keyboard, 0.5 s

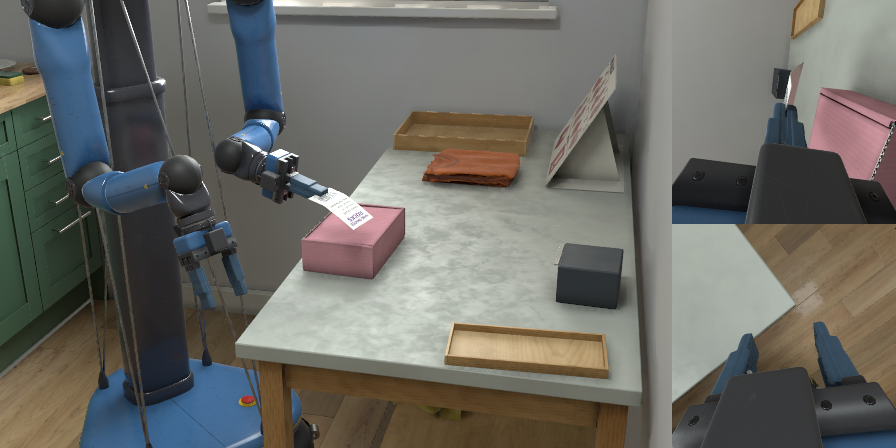R -216 698 1449, 31 90 -30, -70 0 -72, 62. L -49 603 1707, 82 21 -53, -18 98 11, 0. Base. Camera 1530, -1 37 93, 100 3 0

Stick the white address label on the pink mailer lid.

L> x1 B -22 -17 11.6
